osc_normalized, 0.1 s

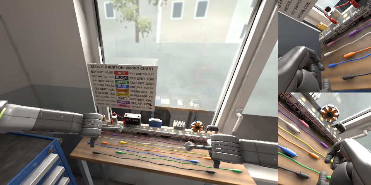R 413 -344 71, -9 -27 -96, 92 -38 2, 9, tips 18 30 106, 18 65 108, 6 43 74, -10 40 66, -22 39 59. L 507 207 98, -3 28 -96, -98 -18 -2, 9, tips 18 -30 106, 18 -65 107, 6 -43 74, -10 -40 66, -22 -39 59. Base. Camera 114 -4 547, 90 -3 -43, -3 -100 0

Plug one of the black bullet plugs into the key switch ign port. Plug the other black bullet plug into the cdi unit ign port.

[-0.018, 0.011, -0.030, -0.031, 0.011, 0.046, 0.80, 0.000, 0.000, 0.000, 0.000, 0.000, 0.000, 0.000, 0.000, 0.000, 0.000, 0.000, 0.000, 0.000, 0.000, 0.000, 0.004, 0.005, -0.065, 0.052, -0.009, -0.096, 0.81, 0.000, 0.000, 0.000, 0.000, 0.000, 0.000, 0.000, 0.000, 0.000, 0.000, 0.000, 0.000, 0.000, 0.000, 0.000, 0.000, 0.000, 0.000]
